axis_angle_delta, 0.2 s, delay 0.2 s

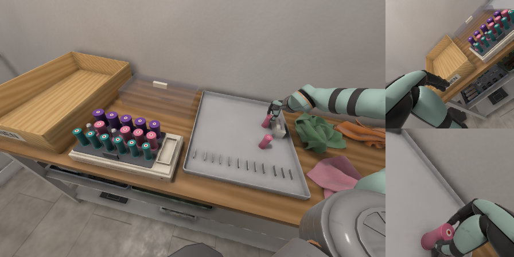R 450 -618 863, 0 0 -100, 85 -52 1, 15, tips 13 20 105, 13 59 106, 6 36 62. L 439 431 1094, 0 0 -100, -87 50 0, 81, tips 13 10 103, 18 -89 104, 3 -90 105. Base. Head -27 37. Camera 175 -40 1299, 58 -36 -73, -44 -89 9

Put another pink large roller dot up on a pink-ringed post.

right position: -0.1 0.0 1.6; gripper: 0.0; thumb: 0.1 1.2 -0.3; index: 0.1 -1.2 -0.3; middle: 0.0 0.0 -0.4
left position: 0.0 0.0 0.0; rotation: -1.00 -0.02 0.02 0.1
base: 0.0 0.0 0.0
